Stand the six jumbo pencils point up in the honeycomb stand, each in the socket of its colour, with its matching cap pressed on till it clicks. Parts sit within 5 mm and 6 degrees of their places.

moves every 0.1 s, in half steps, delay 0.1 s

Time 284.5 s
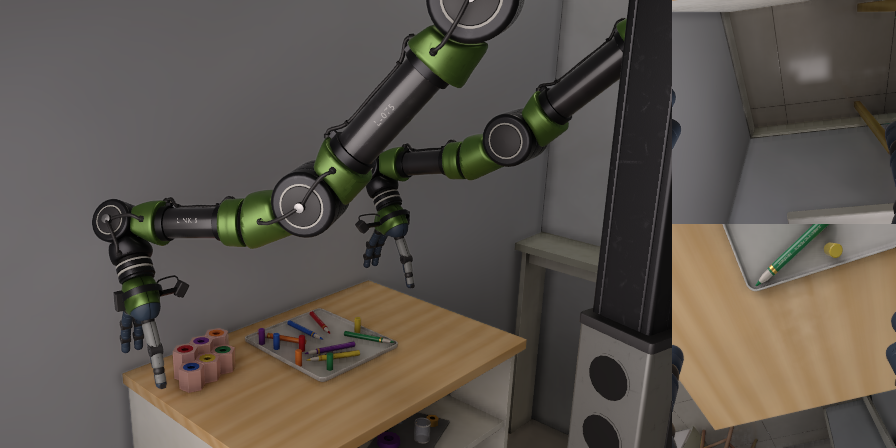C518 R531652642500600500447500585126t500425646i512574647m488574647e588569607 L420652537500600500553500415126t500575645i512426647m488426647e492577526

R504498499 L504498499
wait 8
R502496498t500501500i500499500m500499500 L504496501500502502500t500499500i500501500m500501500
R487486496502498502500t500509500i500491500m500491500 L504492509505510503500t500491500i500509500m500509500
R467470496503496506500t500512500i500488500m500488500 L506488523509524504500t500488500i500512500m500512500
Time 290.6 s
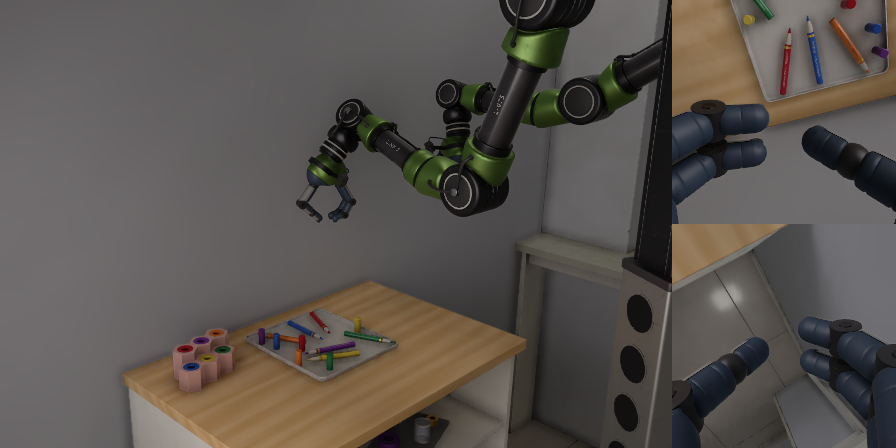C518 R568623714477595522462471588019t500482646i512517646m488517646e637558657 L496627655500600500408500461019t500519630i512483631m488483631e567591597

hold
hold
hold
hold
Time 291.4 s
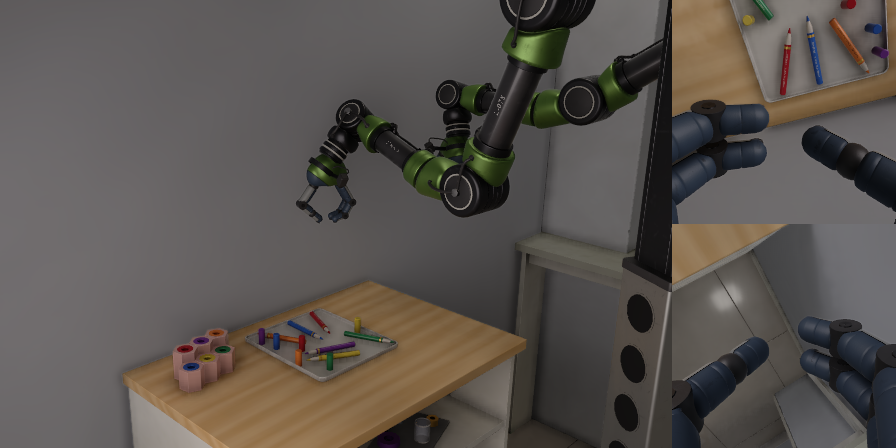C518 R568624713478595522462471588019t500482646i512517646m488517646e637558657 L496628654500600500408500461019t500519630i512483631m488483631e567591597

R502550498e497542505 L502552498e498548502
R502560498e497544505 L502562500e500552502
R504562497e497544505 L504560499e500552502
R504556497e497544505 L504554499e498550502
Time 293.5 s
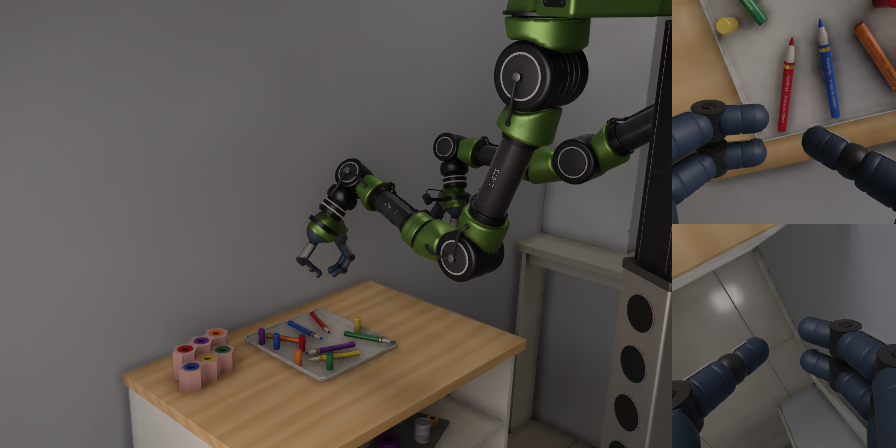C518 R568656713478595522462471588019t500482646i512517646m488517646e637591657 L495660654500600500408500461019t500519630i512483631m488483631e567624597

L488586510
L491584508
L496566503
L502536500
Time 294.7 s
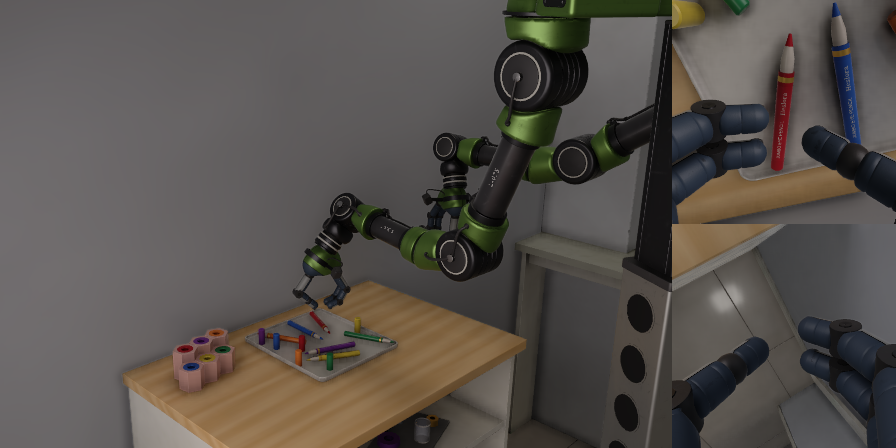C518 R568656713478595522462471588019t500482646i512517646m488517646e637591657 L493681656500600500408500462019t500519630i512483631m488483631e566624597

L502540498
L502526500
hold
hold
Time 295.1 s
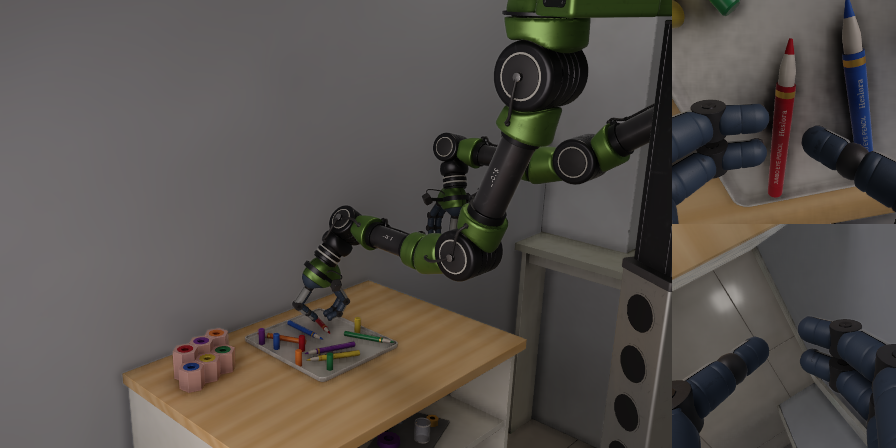C518 R568656713478595522462471588019t500482646i512517646m488517646e637591657 L493688656500600500408500462019t500519630i512483631m488483631e566624597

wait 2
L502502498
L502504498
L502506498
L502504500
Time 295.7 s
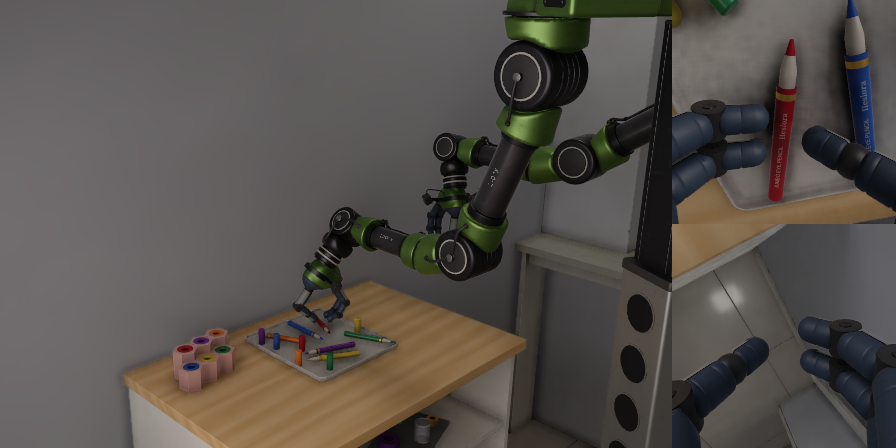C518 R568656713478595522462471588019t500482646i512517646m488517646e637591657 L493689656500600500408500462019t500519630i512483631m488483631e566624597

L502506500
L502506500
L504506497
L504506497
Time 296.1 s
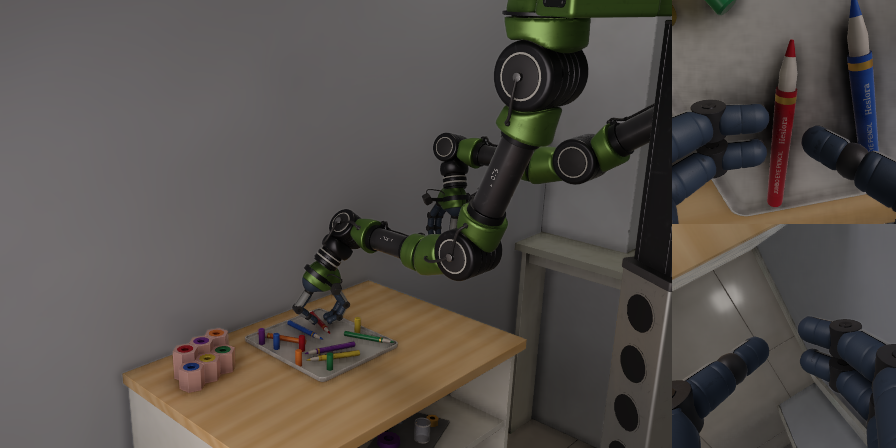C518 R568656713478595522462471588019t500482646i512517646m488517646e637591657 L493690656500600501408500462019t500519630i512483631m488483631e566624598

L504506497
L502506500
L502506500
L502506500
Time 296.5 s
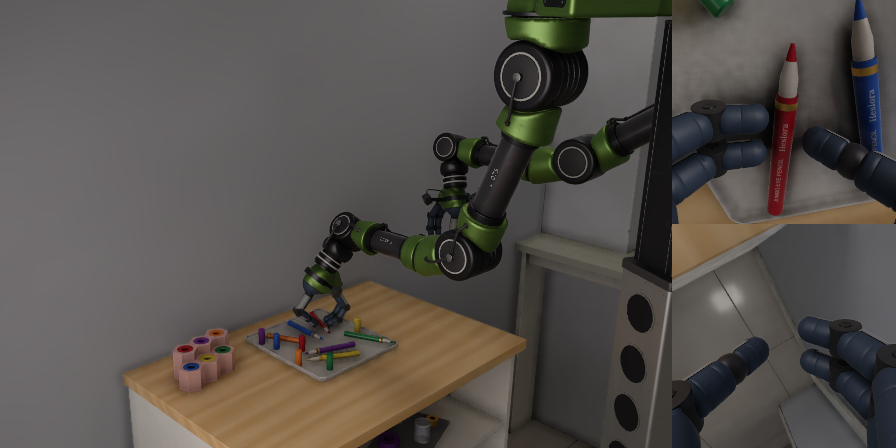C518 R568656713478595522462471588019t500482646i512517646m488517646e637591657 L493692656500600501408500462019t500519630i512483631m488483631e566624598

L502506498
L502506498
L502508498
L502498500
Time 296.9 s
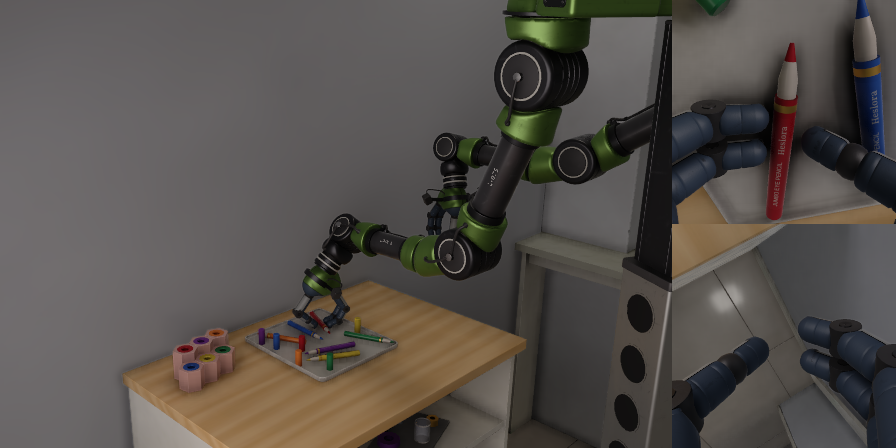C518 R568656713478595522462471588019t500482646i512517646m488517646e637591657 L493693656500600501408500462018t500518629i512483631m488483631e566624598

L504496499
hold
hold
hold
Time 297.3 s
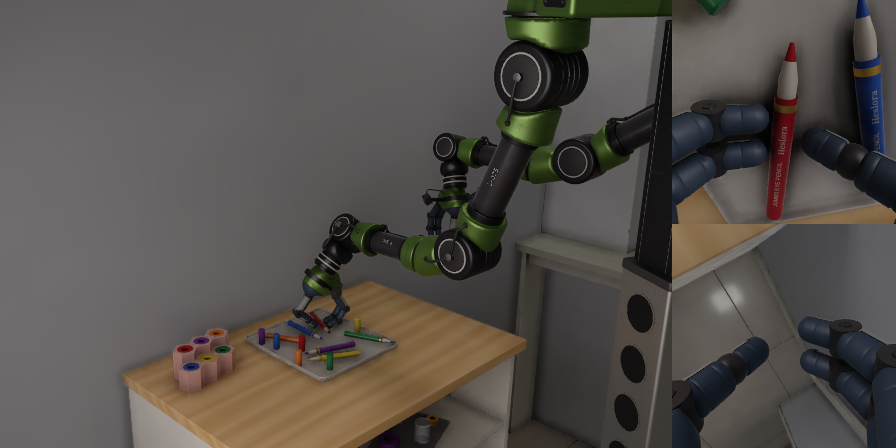C518 R568656713478595522462471588019t500482646i512517646m488517646e637591657 L493693656500600500408500462018t500518629i512483631m488483631e566624598

hold
L504500497t500495500i500505500m500505500
L502502498
Lt500495500i500505500m500505500
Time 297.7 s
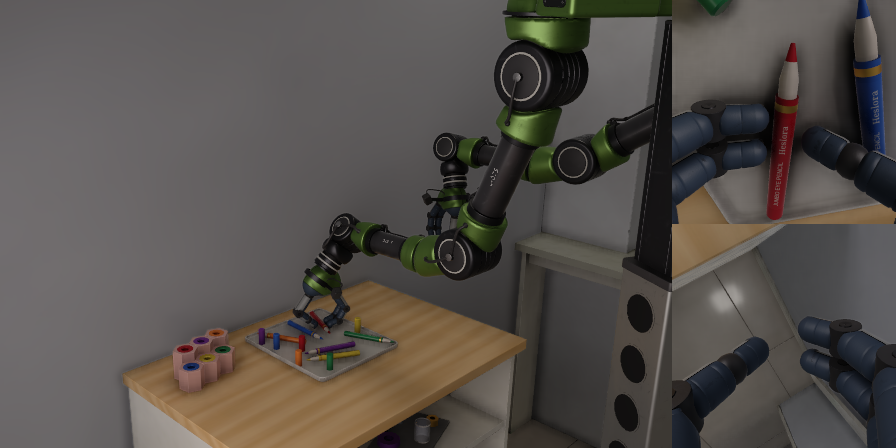C518 R568656713478595522462471588019t500482646i512517646m488517646e637591657 L493692656500600501408500462017t500518629i512484631m488484631e566624598

Lt500495500i500505500m500505500
Lt500501501i500505500m500505500
Lt500500499i500501499m500501499
L504502499t500498498i500502498m500502498
L502500500t500496498
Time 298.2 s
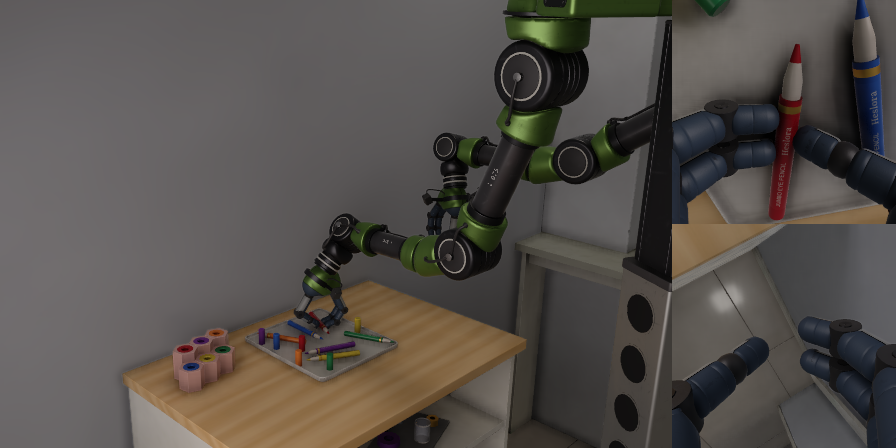C518 R568656713478595522462471588019t500482646i512517646m488517646e637591657 L493693656500600501408500462008t500514629i512489631m488489631e566624598

L502486500
L500468498504498499500
L490444488518486499500
L477430476538472495500i500502500m500502500
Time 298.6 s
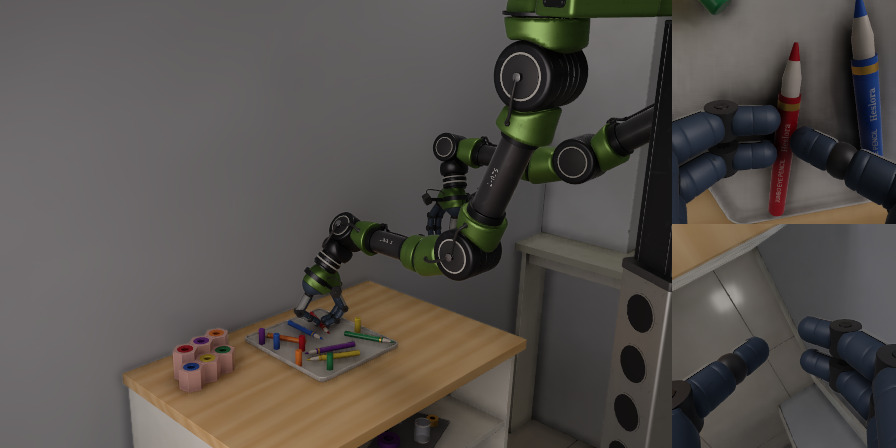C518 R568656713478595522462471588019t500482646i512517646m488517646e637591657 L493691656500600501408501462005t500511628i512490630m488490630e566624598

L465434466556458493500t500499500i500502500m500502500
L458446461566452494500t500498502i500504501m500504501
L468466471550462495500t500498502i500504501m500504501
L483482485528480497500t500497502i500504501m500504501
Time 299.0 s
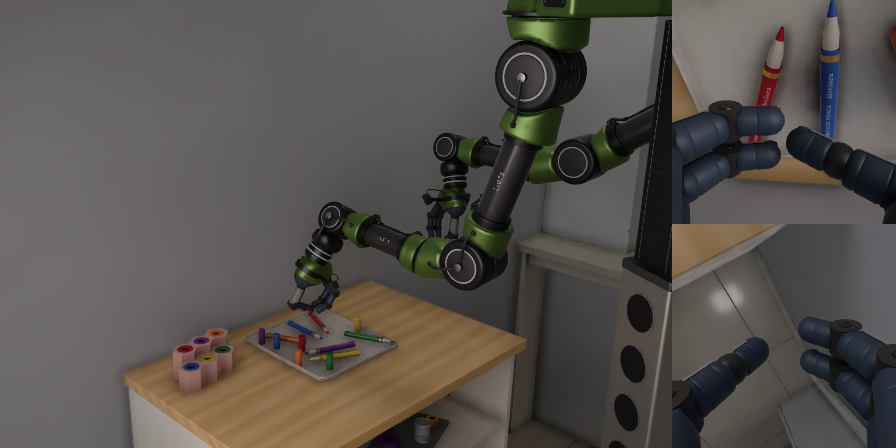C518 R568656713478595522462471588019t500482646i512517646m488517646e637591657 L487680652500596529418517445001t500510628i512492630m488492630e568626589

Li500501500m500501500
Lt500498499i500502499m500502499
L504498501t500496497i500503498m500503498
hold
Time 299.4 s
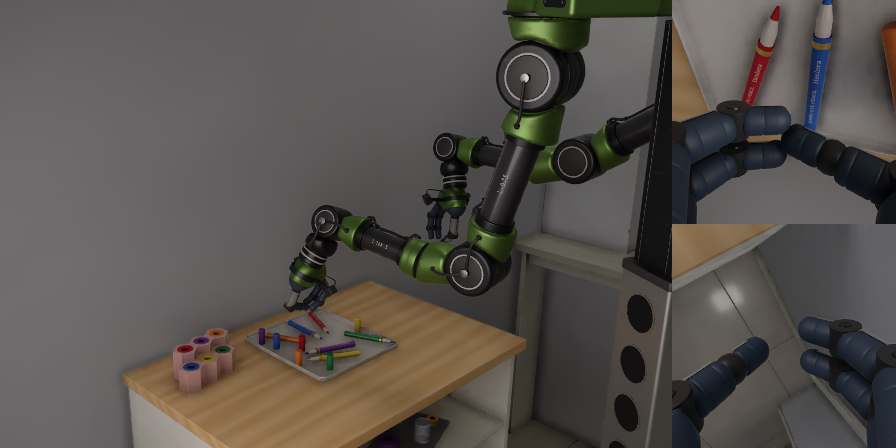C518 R568656713478595522462471588019t500482646i512517646m488517646e637591657 L485678651498591541423525441000t500507630i512495630m488495630e569627587

hold
Lt500499500i500501500m500501500
Lt500502500i500499500m500499500
Lt500507501i500493501m500493501
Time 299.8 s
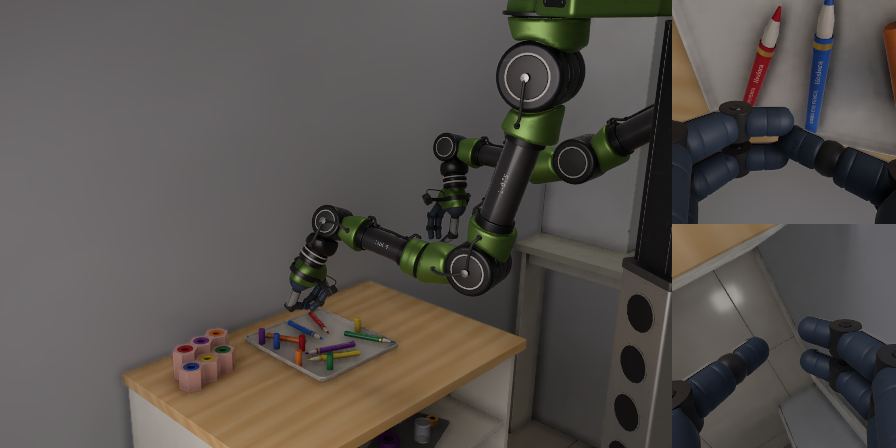C518 R568656713478595522462471588019t500482646i512517646m488517646e637591657 L485678651498591540423525441000t500506628i512496630m488496630e569627587

Lt500511501i500488501m500488501
Lt500511501i500488501m500488501
hold
hold
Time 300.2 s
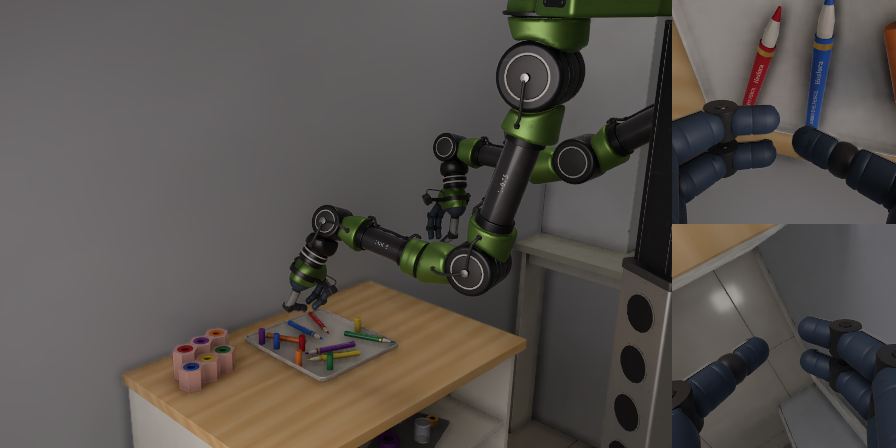C518 R568656713478595522462471588019t500482646i512517646m488517646e637591657 L485678651498591540423525441011t500515629i512487631m488487631e569627587

Li500498500m500498500
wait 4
Rt500499501i500501501m500501501
Rt500489503i500511503m500511503
Rt500471505i500530505m500530505
Rt500458502i500545502m500545502
